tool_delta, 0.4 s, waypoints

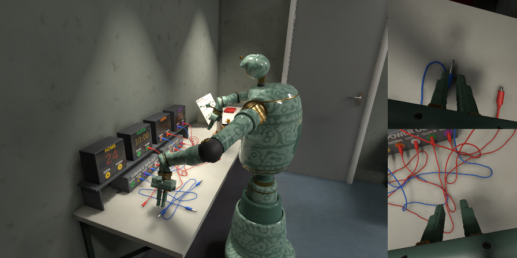R 106 541 1511, -37 91 16, 39 0 92, 26. L -168 692 872, -15 93 -34, -92 0 40, 14. Base. Camera 753, -1 34 94, 100 2 0

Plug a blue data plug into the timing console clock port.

R500500500500500500500 L513500544499499500500 B500500500
